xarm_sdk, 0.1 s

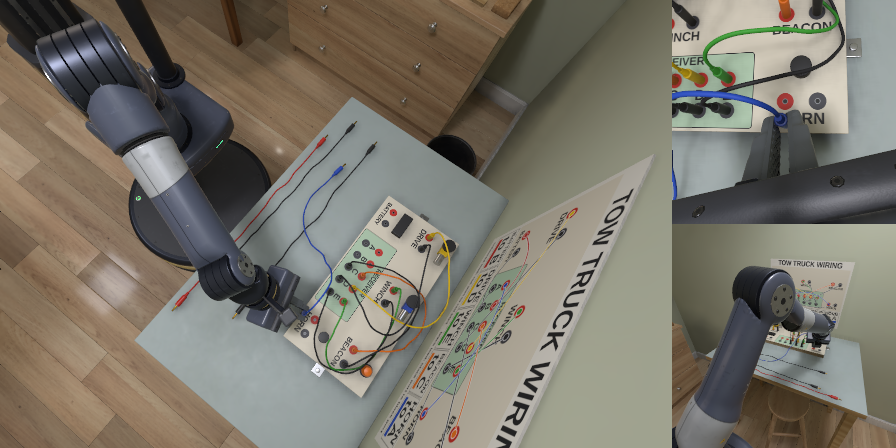R 659 -147 74, 53 14 -84, 26 -96 1, 10. Base. Camera 708 -176 831, -13 29 -95, 80 59 7
arm.set_servo_cartesian([659.4, -146.7, 74.3, 179.5, -33.0, 15.5])
arm.set_gripper_position(79)
base.move(0.0, 0.0, 0.0)

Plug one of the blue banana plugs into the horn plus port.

arm.set_servo_cartesian([679.9, -143.3, 65.9, 179.9, -33.9, 15.0])
arm.set_gripper_position(2)
